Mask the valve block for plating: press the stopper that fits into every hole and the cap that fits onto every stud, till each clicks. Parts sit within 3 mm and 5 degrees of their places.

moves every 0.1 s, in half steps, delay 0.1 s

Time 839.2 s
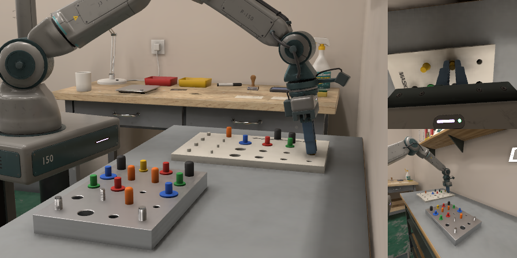C513 R565574525516599495470500405010e481475553

R500484500
R500458500
R490434490e478466505
R467422472
R443436451
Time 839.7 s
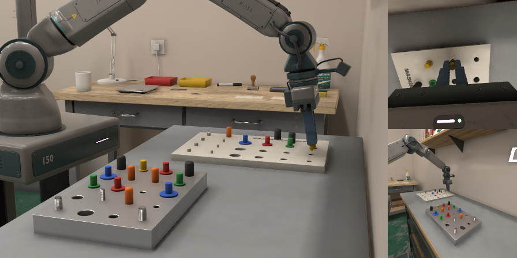C513 R565569525517598495470500405010e479472553

R422464432
R411490425
R408500425
R407500423
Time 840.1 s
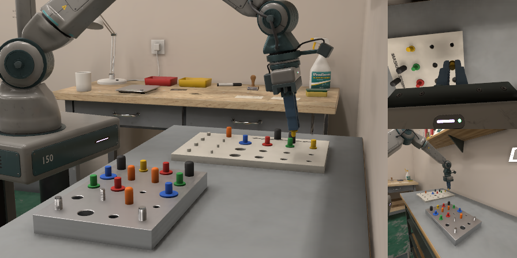C513 R550559513517598495470500405010e469460548

R407500421
R407500421
R409500422e461474467
R410500424
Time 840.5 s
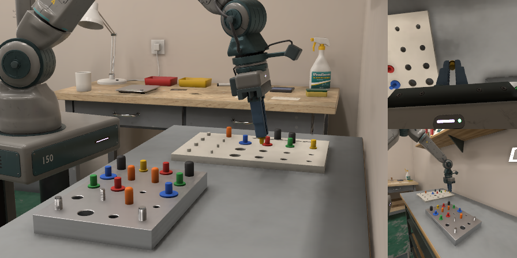C513 R531559497517598495470500404010e460452540

R410500424
R409500422
R407500421
R407500423
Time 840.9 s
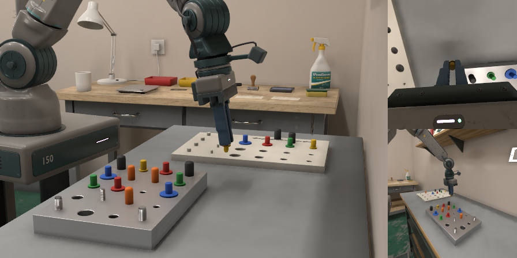C513 R515559483517598495471501404010e452447532

R407500423
R407500423
R409500422498502501500
R418506430
